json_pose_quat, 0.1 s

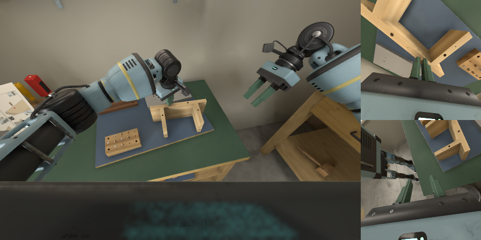R 449 -247 274, -24 56 -79, 97 11 -21, 45. L 562 49 158, 20 4 -98, -64 76 -10, 6. Base. Head 0 50. Camera 94 0 583, 64 0 -77, 0 -100 0
{"right": {"position": [0.449, -0.247, 0.274], "rotation": [0.296, -0.655, -0.684, -0.126], "gripper": 0.045}, "left": {"position": [0.562, 0.049, 0.158], "rotation": [0.099, -0.346, 0.933, -0.017], "gripper": 0.006}, "base": [0.000, 0.000, 0.000], "head": [-0.001, 0.873]}

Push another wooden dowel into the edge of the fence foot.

{"right": {"position": [0.450, -0.246, 0.275]}, "left": {"position": [0.563, 0.050, 0.155], "rotation": [0.099, -0.346, 0.933, -0.016], "gripper": 0.000}}
